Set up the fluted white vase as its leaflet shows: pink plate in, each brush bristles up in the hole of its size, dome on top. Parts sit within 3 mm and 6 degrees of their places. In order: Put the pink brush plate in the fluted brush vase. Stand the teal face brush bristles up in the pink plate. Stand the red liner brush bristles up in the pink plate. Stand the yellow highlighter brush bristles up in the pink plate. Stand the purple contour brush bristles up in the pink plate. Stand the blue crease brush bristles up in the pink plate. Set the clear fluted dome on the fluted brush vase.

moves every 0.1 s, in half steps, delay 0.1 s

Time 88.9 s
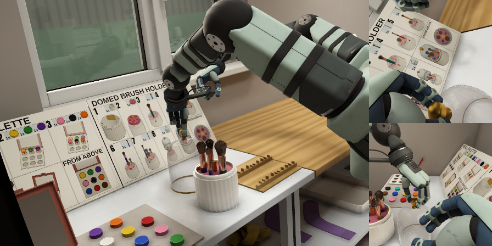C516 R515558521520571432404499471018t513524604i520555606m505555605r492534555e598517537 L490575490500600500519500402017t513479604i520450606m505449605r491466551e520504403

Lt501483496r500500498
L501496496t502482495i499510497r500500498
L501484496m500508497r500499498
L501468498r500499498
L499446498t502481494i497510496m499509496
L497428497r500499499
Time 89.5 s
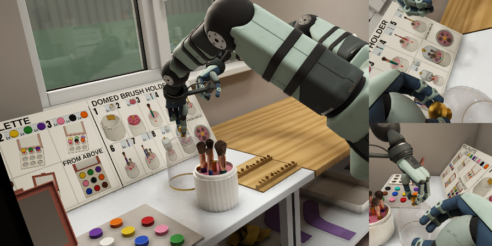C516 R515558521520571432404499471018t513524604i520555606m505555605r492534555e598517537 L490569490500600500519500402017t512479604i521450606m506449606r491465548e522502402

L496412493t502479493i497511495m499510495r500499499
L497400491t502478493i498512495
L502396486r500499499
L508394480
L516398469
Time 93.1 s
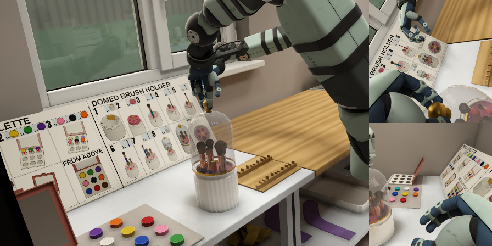C516 R515558521520571432404499471018t513524604i520555606m505555605r492534555e598517537 L509549460501600496519496402017t513479605i520450606m504450605r491464547e535487371

L502498499
L502500499502500499500
hold
hold
hold
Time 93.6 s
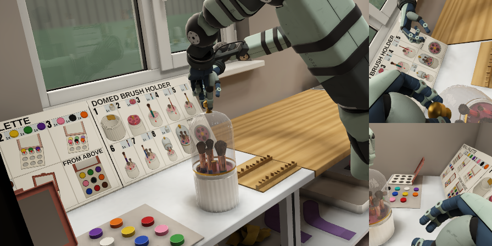C516 R515558521520571432404499471018t513524604i520555606m505555605r492534555e598517537 L509549460502600497518497402017t513479605i520450606m504450605r491464547e534487371

hold
L501500498
L500504500
L500508500t501478493i498513495
L501508498
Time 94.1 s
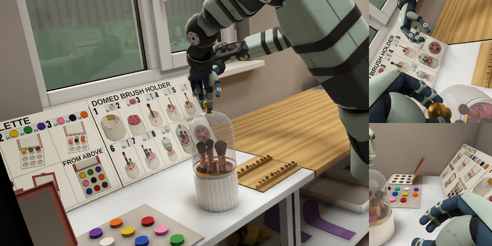C516 R515558521520571432404499471018t513524604i520555606m505555605r492534555e598517537 L509550461502600497518497402017t513479605i520450606m504450605r491464547e534488371

L501510496
L501510496
L503510497
L502506499
Le491506503
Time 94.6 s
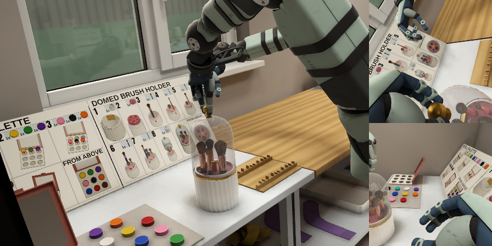C516 R515558521520571432404499471018t513524604i520555606m505555605r492534555e598517537 L509553460502600497519497402016t511479604i520451606m504449605r491464547e533488371

hold
L501498498
hold
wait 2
Lt504479493i497513494
hold
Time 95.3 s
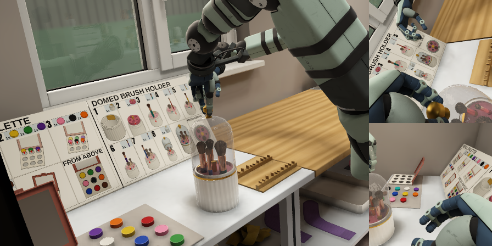C516 R515558521520571432404499471018t513524604i520555606m505555605r492534555e598517537 L509553461502600497519496402015t511478604i520451606m504449606r491464547e532489371

Lt503486497i498509497m500506498
Lt501497500i500502500m500501500
Lt500501500i501500500m500499500
Li501500500
Lt500501499i500500499m500499499
Li500499500
Lt500503500i500496500m500496500
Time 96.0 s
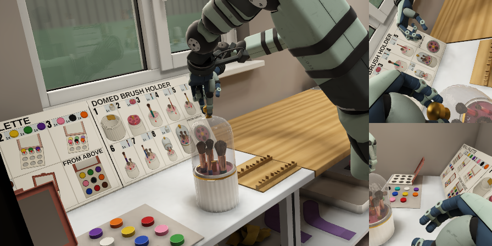C516 R515558521520571432404499471018t513524604i520555606m505555605r492534555e598517537 L509553461502600497518497402020t511481604i520449606m504447606r491464547e532489371

Lt501507500i500489499m500490499r500501503
Li499488499m500490499r500501504
Lt501504501i500491500m501493500r500501504
Lt501500500i500497500r500501505
Lt501497500r500501504
